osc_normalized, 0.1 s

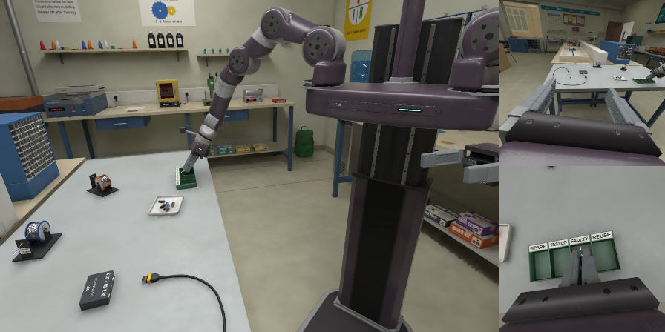R 222 -687 41, 47 -32 -82, -57 -82 -1, 9. L 254 167 252, 71 -70 -7, -71 -70 -11, 94. Base. Camera 845 185 444, -71 -61 -36, -64 77 -3

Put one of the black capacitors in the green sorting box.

[0.001, 0.000, -0.029, 0.000, 0.000, 0.000, 0.88, -0.001, -0.002, 0.000, 0.000, 0.000, 0.000, -1.00, 0.000, 0.000, 0.000]
